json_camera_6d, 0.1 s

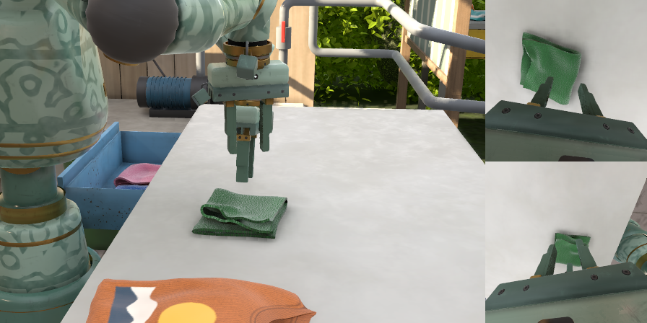R 9 -27 978, 1 94 33, -98 8 -19, 39. L 4 21 1169, -4 99 12, 16 -11 98, 49. Base. Camera 1269, 0 -94 -33
{"right": {"position": [0.009, -0.027, 0.978], "rotation": [0.209, 0.321, -0.924, -0.978, 0.079, -0.194], "gripper": 0.039}, "left": {"position": [0.004, 0.021, 1.169], "rotation": [-0.987, -0.061, 0.151, 0.157, -0.113, 0.981], "gripper": 0.049}, "base": [0.000, 0.000, 0.000]}

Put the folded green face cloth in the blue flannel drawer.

{"right": {"position": [0.008, -0.027, 0.978], "rotation": [0.209, 0.321, -0.924, -0.978, 0.079, -0.194], "gripper": 0.039}, "left": {"position": [0.005, 0.037, 1.171], "rotation": [-0.988, -0.057, 0.145, 0.150, -0.106, 0.983], "gripper": 0.049}, "base": [0.000, 0.000, 0.001]}
